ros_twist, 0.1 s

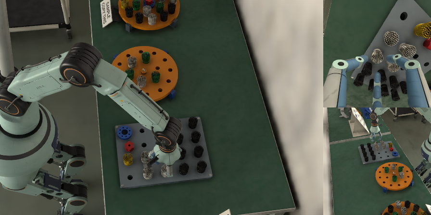R 464 -239 94, 1 0 -100, -6 100 0, 50, tips 0 -33 146, 29 16 147, -29 17 147. Base. Camera 310 -954 1649, 9 52 -85, 99 -13 3

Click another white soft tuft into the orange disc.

twist: {linear: {x: -0.011, y: -0.002, z: -0.141}, angular: {x: 0.00, y: 0.00, z: 0.00}}
gripper: {position: 0.044}
thumb: {thumb_x: 0.000, thumb_y: 0.041, thumb_z: 0.004}
index: {index_x: -0.039, index_y: -0.029, index_z: -0.001}
middle: {middle_x: 0.045, middle_y: -0.033, middle_z: 0.005}
cmd_vel: {linear: {x: 0.000, y: 0.000}, angular: {z: 0.00}}
